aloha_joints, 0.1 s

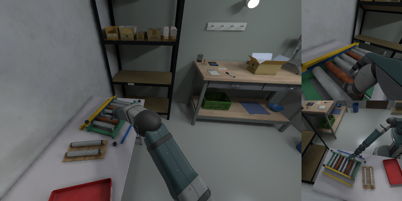R joints -30 54 72 4 46, 711 416 97, 7 53 -84, 100 -8 2, 19, tips 15 23 124, 15 71 125, 6 44 75. Torso joints 543. Base. Head -5 37. Camera 27 165 760, 80 -8 -60, -9 -100 0
[-0.524, 0.948, 1.263, 0.078, 0.796, 0.20, 0.015, 0.023, 0.124, 0.015, 0.071, 0.125, 0.006, 0.044, 0.075, 0.543, 0.000, 0.000, 0.000, -0.094, 0.638]

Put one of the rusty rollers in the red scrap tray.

[-0.539, 1.053, 1.096, 0.107, 0.865, 0.20, 0.015, 0.023, 0.124, 0.015, 0.071, 0.125, 0.006, 0.044, 0.075, 0.543, 0.000, 0.000, 0.000, -0.094, 0.638]
